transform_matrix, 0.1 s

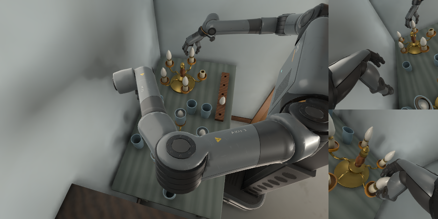R 581 -365 176, 0 -1 -100, 90 44 0, 43, tips 16 17 123, 26 76 125, 6 77 125, -13 40 66. L 630 136 364, 0 0 -100, -62 78 0, 76, tips 16 0 124, 28 -93 125, 6 -93 125, -13 -40 67. Base. Camera 252 500 1018, 30 -42 -86, -89 -46 -8
right matrix: -0.441 0.897 0.001 0.581 0.897 0.441 -0.008 -0.365 -0.008 -0.003 -1.000 0.176; gripper: 0.043; thumb: 0.016 0.017 0.123; index: 0.026 0.076 0.125; middle: 0.006 0.077 0.125; ring: -0.013 0.040 0.066
left matrix: -0.784 -0.621 -0.001 0.630 -0.621 0.784 -0.005 0.136 0.004 -0.003 -1.000 0.364; gripper: 0.076; thumb: 0.016 0.000 0.124; index: 0.028 -0.093 0.125; middle: 0.006 -0.093 0.125; ring: -0.013 -0.040 0.067
base: 0.000 0.000 0.000

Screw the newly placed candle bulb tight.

right matrix: -0.441 0.898 0.000 0.581 0.898 0.441 -0.009 -0.366 -0.008 -0.003 -1.000 0.175
left index: 0.028 -0.092 0.125; ring: -0.013 -0.040 0.066
